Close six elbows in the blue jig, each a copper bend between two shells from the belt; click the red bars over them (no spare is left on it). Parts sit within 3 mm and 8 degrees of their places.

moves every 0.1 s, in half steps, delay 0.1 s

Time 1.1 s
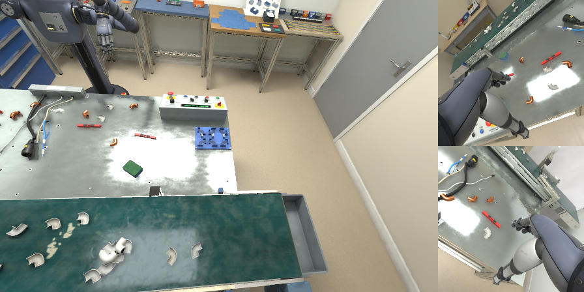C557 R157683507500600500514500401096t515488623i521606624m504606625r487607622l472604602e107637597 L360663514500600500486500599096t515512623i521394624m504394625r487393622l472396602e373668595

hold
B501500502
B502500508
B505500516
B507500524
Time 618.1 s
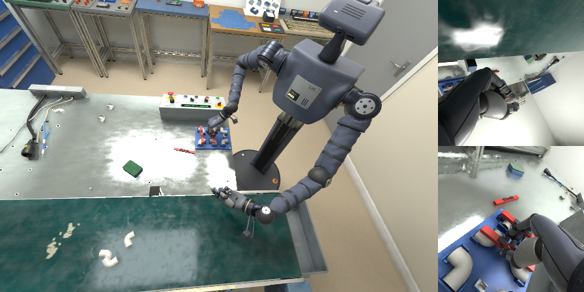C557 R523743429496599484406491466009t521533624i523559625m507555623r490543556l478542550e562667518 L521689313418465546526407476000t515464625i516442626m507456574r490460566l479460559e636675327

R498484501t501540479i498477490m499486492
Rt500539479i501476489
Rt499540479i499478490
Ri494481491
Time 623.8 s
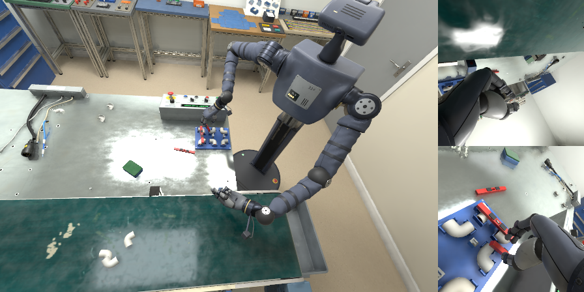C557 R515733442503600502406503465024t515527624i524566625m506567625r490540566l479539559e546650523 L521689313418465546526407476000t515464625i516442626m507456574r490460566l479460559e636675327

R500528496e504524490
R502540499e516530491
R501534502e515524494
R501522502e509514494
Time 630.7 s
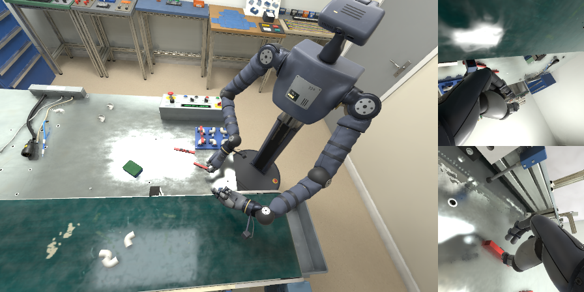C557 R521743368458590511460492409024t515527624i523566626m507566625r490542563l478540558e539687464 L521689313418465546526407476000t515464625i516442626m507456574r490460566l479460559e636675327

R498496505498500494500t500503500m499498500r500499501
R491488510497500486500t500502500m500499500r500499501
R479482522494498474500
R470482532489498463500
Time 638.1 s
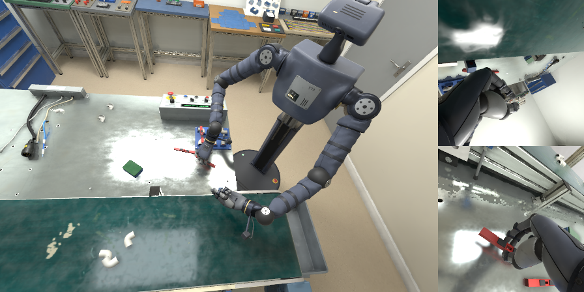C557 R513741380500600500450500414012t515532624i524560625m506558626r490540565l479539559e529677478 L521689313418465546526407476000t515464625i516442626m507456574r490460566l479460559e636675327

R520436587500558500500t502520493r500500497l501501497
R521458599500558500500r500500497l501501497e537488569
R522480608502558499500r500500497e540486568
R523496611502560499500t501520493r500500497l500500498e550488564
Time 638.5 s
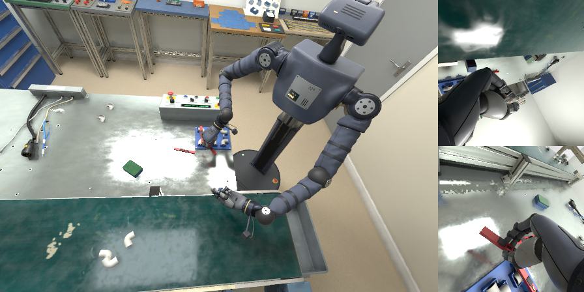C557 R517729400500600499418499443011t515533624i523559625m506558625r490540561l479540555e536675494 L521689313418465546526407476000t515464625i516442626m507456574r490460566l479460559e636675327

R524506609503558501500e556488559
R523514599503552501500r500501497l500501498e554488549
R519518585502546499500e548490539
R513516559502534499500e535496527
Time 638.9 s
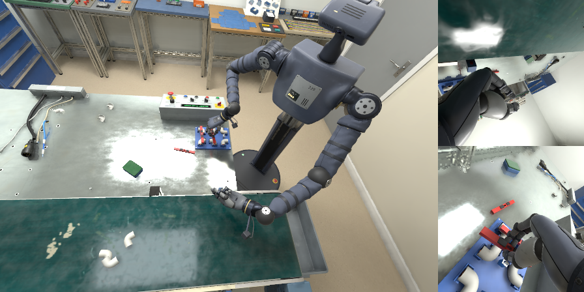C557 R522731422500600499402500481011t515533624i523559625m506558625r490541558l479540552e548672507 L521689313418465546526407476000t515464625i516442626m507456574r490460566l479460559e636675327

R508510536501520502500m500489495r499501499l500501499
R504504516
R502502506502502499500
Ri499491497r500501499
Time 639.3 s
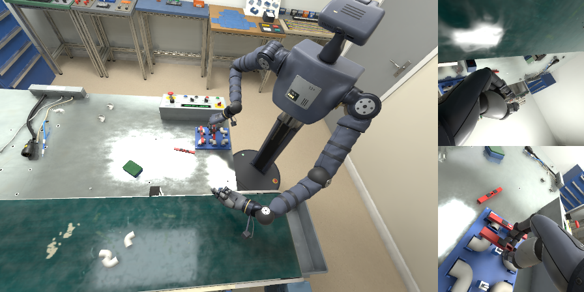C557 R524732429499600499400499494011t515533624i523559625m507558625r490542557l478542551e553671511 L521689313418465546526407476000t515464625i516442626m507456574r490460566l479460559e636675327

hold
R500502500
R499512498502500499500
R499522496504502500500
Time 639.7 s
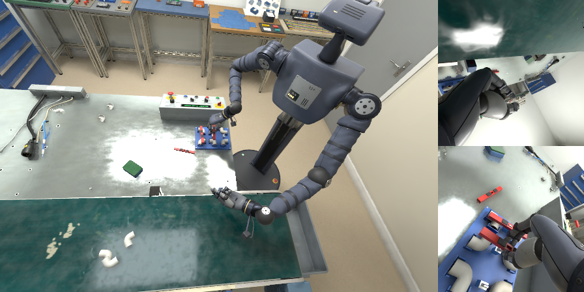C557 R524733429500600500400500494011t515533624i524559625m507558626r490542556l478542551e553671511 L521689313418465546526407476000t515464625i516442626m507456574r490460566l479460559e636675327

R499524496
R499520498
R500516500
R500514500
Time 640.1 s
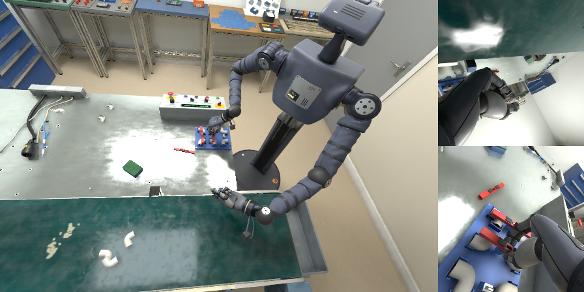C557 R523738429500600502400500495011t515533624i524559625m507558626r490542556l478542551e555674509 L521689313418465546526407476000t515464625i516442626m507456574r490460566l479460559e636675327

R502512499
R503510501
hold
hold
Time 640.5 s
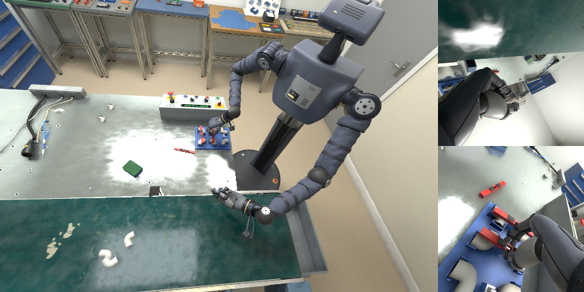C557 R523740429500600502400500495011t515533624i524559625m507558626r490542556l478542551e555674509 L521689313418465546526407476000t515464625i516442626m507456574r490460566l479460559e636675327

hold
R502504499t502528489i498487495m498484492r500501500
R502508499t503531486i497485494m498482490
R502508499t503531486
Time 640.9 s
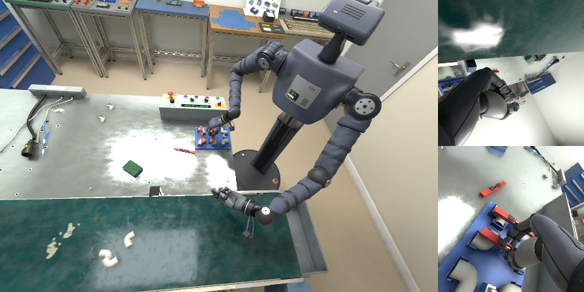C557 R523741429499600502400500495010t514533624i524559625m504558626r490543556l478542551e555675508 L521689313418465546526407476000t515464625i516442626m507456574r490460566l479460559e636675327

R503508501i498484494
R501514502t504531486
R503520501
R503526501
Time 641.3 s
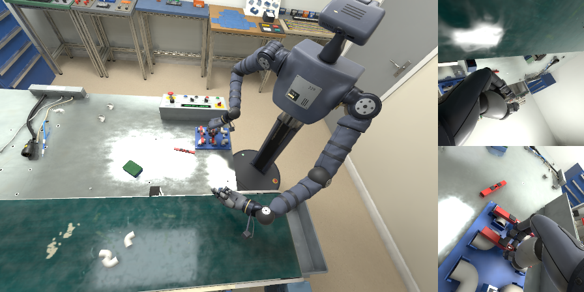C557 R523742428499600501400499495010t514533624i524558625m503557625r490543556l478542551e556675508 L521689313418465546526407476000t515464625i516442626m507456574r490460566l479460559e636675327

R503532501t505533485m502484492r500500499
R503530503
R503528503
hold
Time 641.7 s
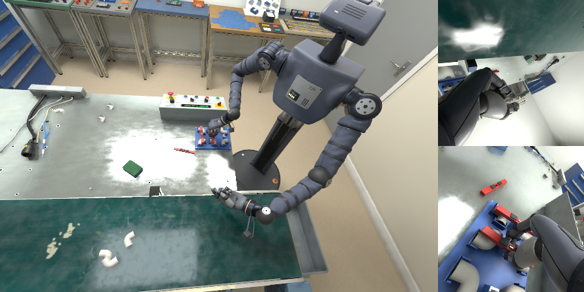C557 R523744429498600501400499495010t515532624i525557625m509556624r490543556l478542551e557676508 L521689313418465546526407476000t515464625i516442626m507456574r490460566l479460559e636675327

R504520500
R504510500e494498500
R504498500
R504492500
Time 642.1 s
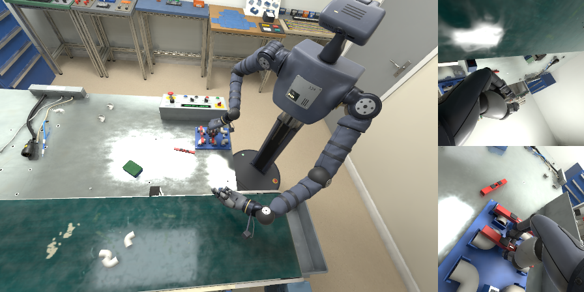C557 R523744429499600502400499495010t516532624i525558625m510557624r490543556l478542551e556675508 L521689313418465546526407476000t515464625i516442626m507456574r490460566l479460559e636675327

R504486500
R504486499
hold
hold
hold
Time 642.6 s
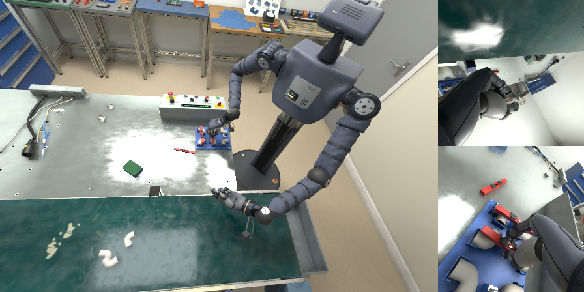C557 R523743429500600502400500495010t516533624i525559625m510557625r490543556l478542551e555675508 L521689313418465546526406476000t515464625i516442626m507456574r490460566l479460559e636675327

R504492499t501525490i496488495m496486493
R504496499t500509497i499496498m498496498
R504498499t500499500i500501500m500501500
Rt500498500i501502500m501502500
Rt500497500i500502500m501502500
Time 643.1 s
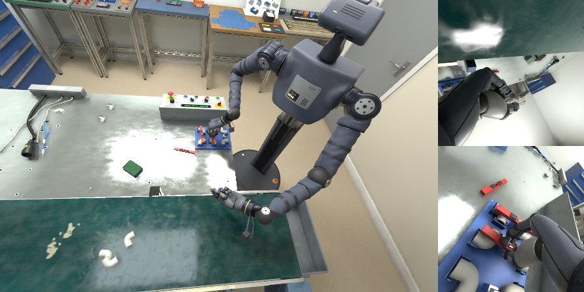C557 R523743429499600502400499495013t516532624i525560625m509559625r490543556l478542551e556675508 L521689313418465546526407476000t515464625i516442626m507456574r490460566l479460559e636675327

Rt500496500i500503500m501503500
Rt500492500i500509499m500510499r500498504l500500503
R500496500t499494500i499508500m498510499r500499504l500499503
R497478499501496497500t499497500i498504500m497505500r500498507l501498506
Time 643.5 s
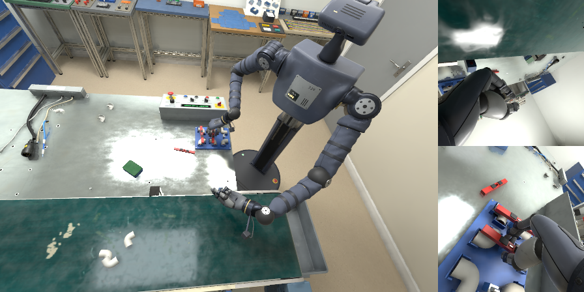C557 R523743429500600502400500495023t516527624i526566625m511565625r490542557l478541552e556675508 L521689313418465546526407476000t515464625i516442626m507456574r490460566l479460559e636675327

R491462495504492494500t499499500i498501500m497501500
R474458483514476486500i499500500r500500503l500500503
R455466469524456475500m499500500r500500502l500500502
R440476459525446471500r500500502
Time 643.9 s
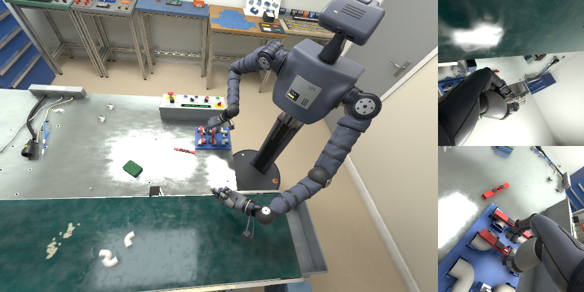C557 R521736427505600507401506486032t515523624i524570625m507570625r490540564l479540558e549672507 L521689313418465546526407476000t515464625i516442626m507456574r490460566l479460559e636675327

R433484458518444471500
R431488457508442473500r500500501
R430492455501440476500l500500501
R427498452492438480500
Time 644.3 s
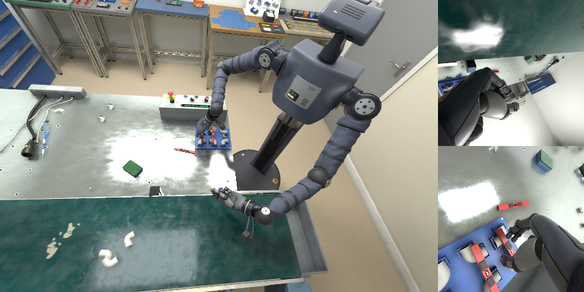C557 R508732419518595527420530449032t515523624i524570625m507570625r490540565l479539559e531667498 L521689313418465546526407476000t515464625i516442626m507456574r490460566l479460559e636675327

R425506453481438486500
R426518455473442496500
R432530459465446503500
R441536466463456511500
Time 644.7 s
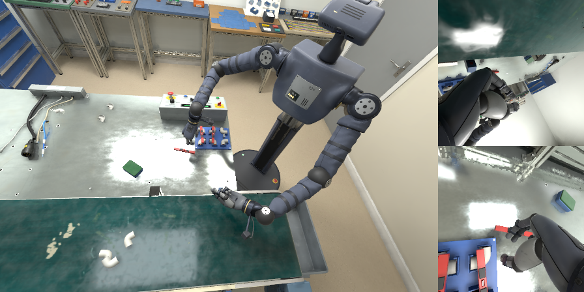C557 R491734408516596524455529415032t515523624i524570625m507570625r490540566l478539560e523664490 L521689313418465546526407476000t515464625i516442626m507456574r490460566l479460559e636675327

R450536473466466518500
R467530483474478515500
R481520490483488511500
hold
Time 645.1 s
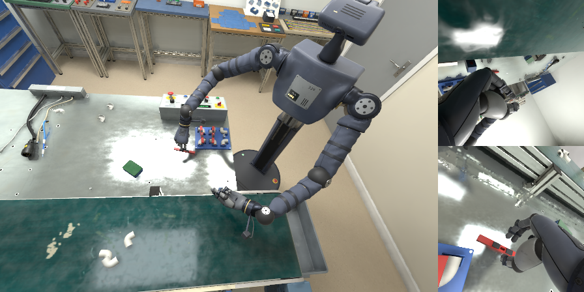C557 R480741401503600504479504402032t515523624i524570625m507570625r490540566l478539560e523667486 L521689313418465546526406476000t515464625i516442626m507456574r490460566l479460559e636675327

hold
R502502499498500501500
hold
hold
